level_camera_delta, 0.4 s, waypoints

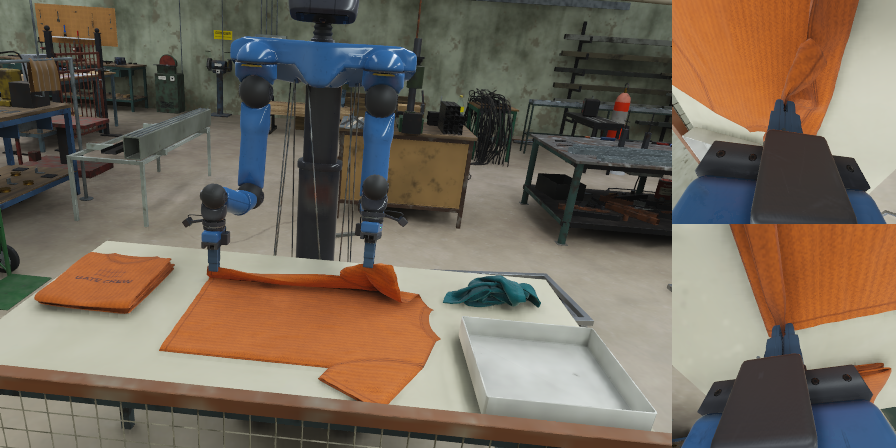R -333 675 1392, 0 100 -6, -7 -6 -100, 6. L 134 605 1327, -2 96 -28, 25 28 93, 3. Base. Camera 736, 2 35 94, 100 -6 0

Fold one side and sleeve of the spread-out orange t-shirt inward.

R499504484501500500501 L497516455505517495498 B500500500
